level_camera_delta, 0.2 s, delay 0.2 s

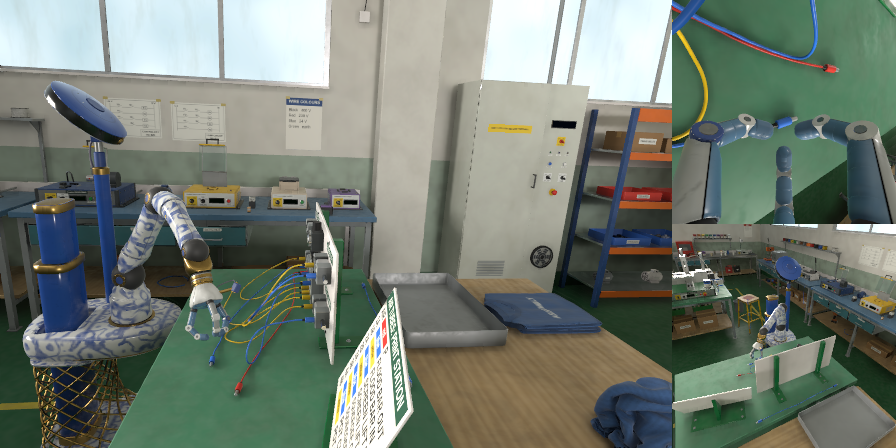R -308 587 1008, 33 81 -48, -50 -28 -82, 27, tips 0 -22 133, 19 11 132, -18 10 133. Base. Camera 647, 1 24 97, 100 -4 0

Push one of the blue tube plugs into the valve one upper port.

R500527498499520502501t500500500i500500500m501500500 B500500500
